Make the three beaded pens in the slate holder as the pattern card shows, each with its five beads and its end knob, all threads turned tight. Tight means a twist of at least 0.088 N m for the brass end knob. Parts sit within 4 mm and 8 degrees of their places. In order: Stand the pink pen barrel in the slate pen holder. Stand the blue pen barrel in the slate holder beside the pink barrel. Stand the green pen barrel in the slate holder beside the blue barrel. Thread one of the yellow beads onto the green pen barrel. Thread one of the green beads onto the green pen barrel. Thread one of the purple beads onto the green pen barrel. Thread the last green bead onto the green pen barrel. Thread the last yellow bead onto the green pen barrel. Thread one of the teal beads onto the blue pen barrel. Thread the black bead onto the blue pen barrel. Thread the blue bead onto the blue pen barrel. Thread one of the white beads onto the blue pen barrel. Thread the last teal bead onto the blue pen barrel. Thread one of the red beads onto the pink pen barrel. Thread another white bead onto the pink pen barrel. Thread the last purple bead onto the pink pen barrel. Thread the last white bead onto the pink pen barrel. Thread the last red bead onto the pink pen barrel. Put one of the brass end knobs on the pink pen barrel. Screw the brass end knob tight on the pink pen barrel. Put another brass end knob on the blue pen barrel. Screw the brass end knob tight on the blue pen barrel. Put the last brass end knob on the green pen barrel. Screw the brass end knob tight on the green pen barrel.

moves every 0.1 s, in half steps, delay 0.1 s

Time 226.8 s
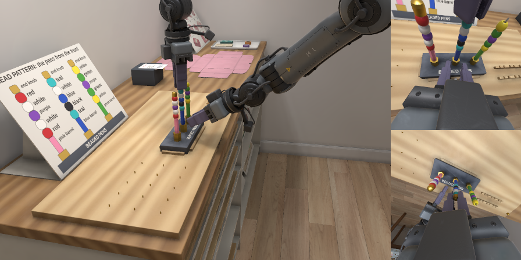C525 R482581496500600500466500594012e495482562 L489605492425553539546500589026e572519416

R502504500500546500500 L479500509500494500500
R502504500500560500500e512516502 L470500516500490500500
R502504500500564500500 L465500518500488500500
R502504500500546500500 L470498514500490500500
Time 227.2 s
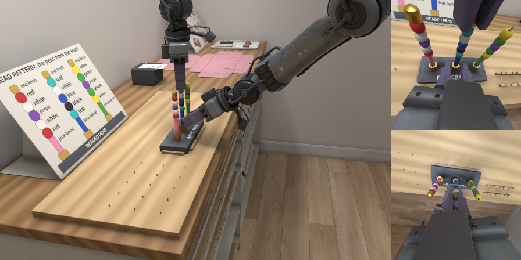C525 R482581496500600500506500600012e497486563 L483605495422553534540500592026e568520423

R502504500500520500500 L479500509500492500500
L487500504
L496500503500498500500
hold
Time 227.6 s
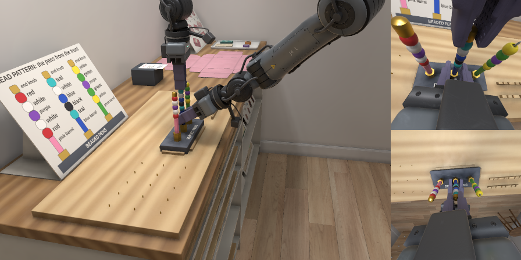C525 R482581496500600500515500599012e498486563 L480605497421553531536500593026e567520427

L502500500500500500474
hold
L500500498
hold
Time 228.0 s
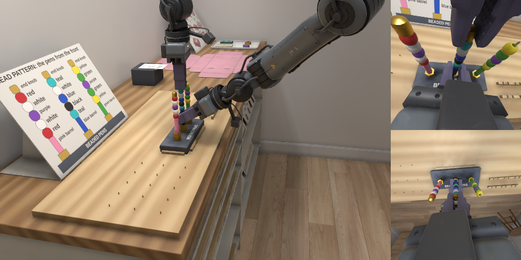C525 R482581496500600500515500599012e498486563 L480605497421553531536500593011e567520427

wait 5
R502504500500500500512
hold
hold
hold
hold
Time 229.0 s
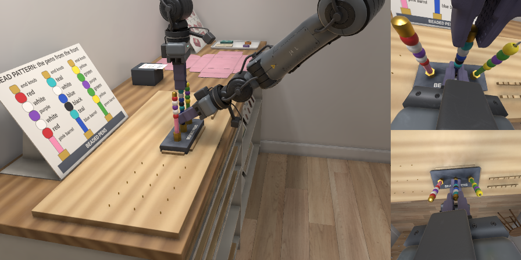C525 R483582496500600500515500599024e498487563 L480605497421553531536500593011e567520426

hold
R500498500500486500500
R500498500500446500500
R500500500500412500500e479472493
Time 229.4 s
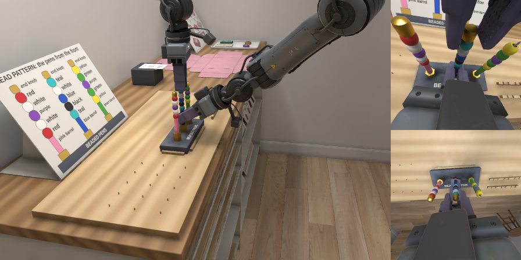C525 R483582496500600500505500600024e497485563 L480605497421553531536500593011e567520426

R500500500500398500500
R500500500500396500500
R500500500500396500500e477466487
R500498500500396500500
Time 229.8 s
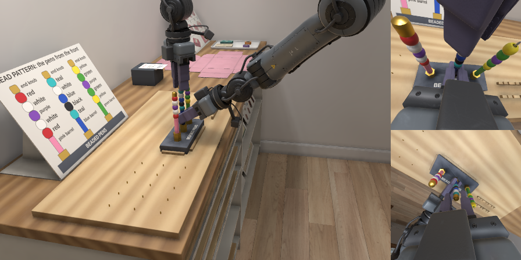C525 R483582496500600500433500574024e492478561 L480605497421553531536500593011e567520426

R498498500500398500500
R500500500500398500500e480466481
R500500500500396500500
R500500500500396500500
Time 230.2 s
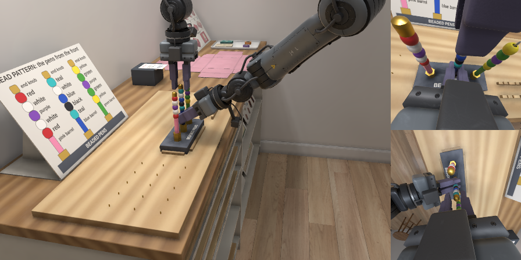C525 R483582496500600500400500503024e487470557 L480605497421553531536500593011e567520426

R502500500500396500500e481462475
R500498500500396500500e485468478
R498498500500398500500e493484489
R500500500500398500500e498496498
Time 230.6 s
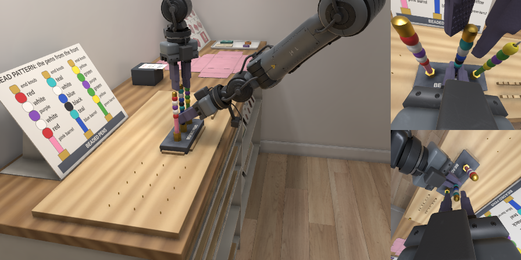C525 R483582496500600500428500430024e484464553 L480605497421553531536500593011e567520426

R500500500500396500500e500500500
R500500500500396500500e500500500
R500500500500396500500e502502502
R500500500500396500500e500500500
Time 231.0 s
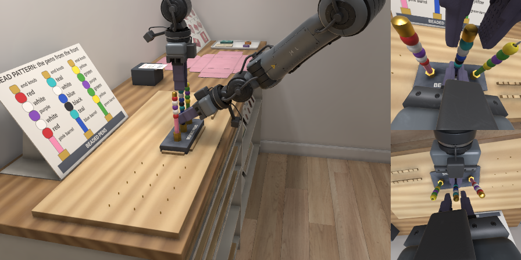C525 R483581496500600500501500400024e484464553 L480605497421553531536500593011e567520426

R500500500500398500500e498496498
R500500500500396500500e500500500
R500500502500396500500e501502504
R500500502500398500500e498496498
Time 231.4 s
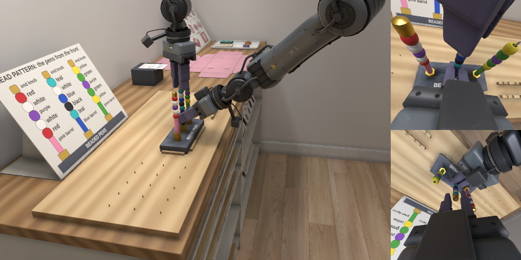C525 R483581496500600500572500431024e484464553 L480605497421553531536500593011e567520426

R500500500500396500500e498496498
R500500498500396500500e501504504
R500500500500398500500e501504504
R500500500500396500500e498494498
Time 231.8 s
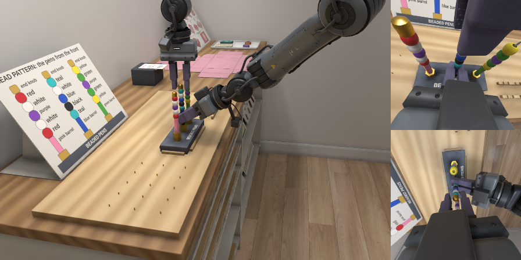C525 R483581496500600500600500504024e484464553 L480605497421553531536500593011e567520426

R500500500500396500500e500498500
R500500500500410500500
R502500500500450500500
R500498500500484500500e500500500
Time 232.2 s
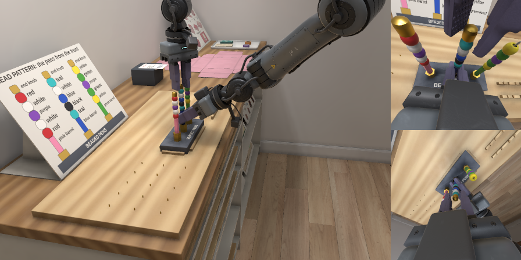C525 R483581496500600500574500568024e484462552 L480605497421553531536500593011e567520426

hold
R500500500500502500485
hold
hold
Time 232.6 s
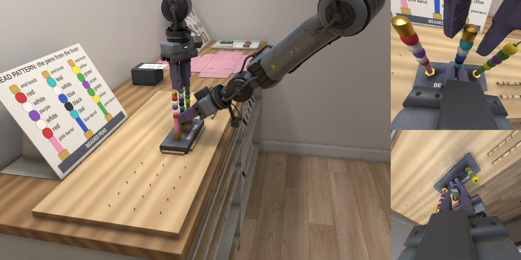C525 R483581496500600500572500569024e484463552 L480605497421553531536500593011e567520426

hold
hold
hold
hold
R500500502500500498495
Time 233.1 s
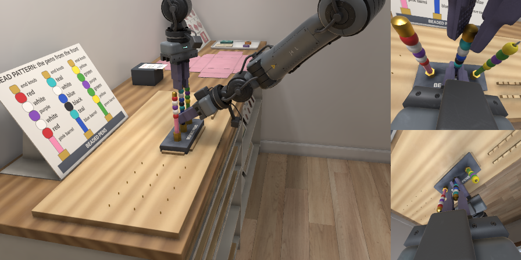C525 R483581496500600500572500569013e484463552 L480605497421553531536500593011e567520426

R500500502500512498500 L500500500
R500500500500552500495
R502500500500590500504
R502500500500602500500
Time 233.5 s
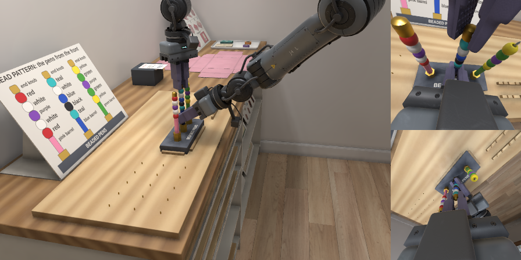C525 R483581496500600500588500547013e486467555 L480605497421553531536500593011e567520426

R500500500500604500500
R500502500500602500500
R500502502500602500500
R502500500500604500500
